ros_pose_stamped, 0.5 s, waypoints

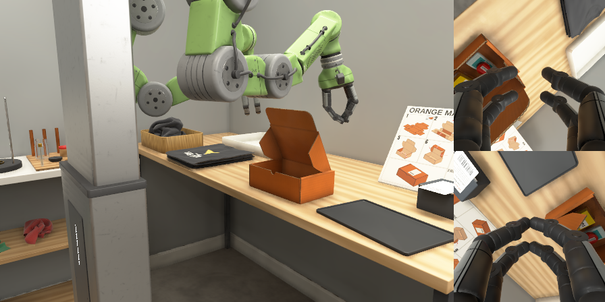R 552 -102 1083, 26 -8 -96, -76 60 -25, 0, tips 18 -5 147, 18 8 147, -18 6 147, -18 -6 147. L 450 192 1097, 43 33 -84, 46 72 52, 29, tips 18 22 146, 18 -23 146, -18 -23 147, -18 23 147. Base. Camera -321 -813 1211, 54 82 -21, 83 -55 -1
right_pose: {position: {x: 0.5524, y: -0.1023, z: 1.0825}, orientation: {x: -0.439, y: 0.888, z: -0.094, w: 0.097}}
right_gripper: {position: 0.0000}
right_thumb: {thumb_x: 0.0184, thumb_y: -0.0049, thumb_z: 0.1467}
right_index: {index_x: 0.0184, index_y: 0.0076, index_z: 0.1467}
right_middle: {middle_x: -0.0184, middle_y: 0.0059, middle_z: 0.1471}
right_ring: {ring_x: -0.0184, ring_y: -0.0063, ring_z: 0.1473}
left_pose: {position: {x: 0.4495, y: 0.1917, z: 1.0971}, orientation: {x: 0.292, y: 0.914, z: 0.234, w: 0.158}}
left_gripper: {position: 0.0291}
left_thumb: {thumb_x: 0.0180, thumb_y: 0.0224, thumb_z: 0.1464}
left_index: {index_x: 0.0184, index_y: -0.0227, index_z: 0.1463}
left_middle: {middle_x: -0.0184, middle_y: -0.0228, middle_z: 0.1467}
left_ring: {ring_x: -0.0184, ring_y: 0.0231, ring_z: 0.1465}
base: {forward: 0.0000, left: 0.0000, turn_left: 0.000}

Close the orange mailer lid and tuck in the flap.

right_pose: {position: {x: 0.6253, y: -0.0184, z: 1.0020}, orientation: {x: -0.675, y: 0.737, z: -0.038, w: 0.027}}
right_thumb: {thumb_x: 0.0183, thumb_y: -0.0014, thumb_z: 0.1446}
right_index: {index_x: 0.0184, index_y: 0.0024, index_z: 0.1447}
right_middle: {middle_x: -0.0184, middle_y: 0.0000, middle_z: 0.1445}
right_ring: {ring_x: -0.0184, ring_y: 0.0000, ring_z: 0.1446}
left_pose: {position: {x: 0.4677, y: 0.1301, z: 1.1243}, orientation: {x: 0.550, y: 0.794, z: 0.215, w: 0.143}}
left_thumb: {thumb_x: 0.0180, thumb_y: 0.0225, thumb_z: 0.1464}
left_index: {index_x: 0.0184, index_y: -0.0223, index_z: 0.1463}
left_middle: {middle_x: -0.0184, middle_y: -0.0225, middle_z: 0.1467}
left_ring: {ring_x: -0.0184, ring_y: 0.0227, ring_z: 0.1465}
base: {forward: 0.0000, left: -0.0001, turn_left: 0.000}
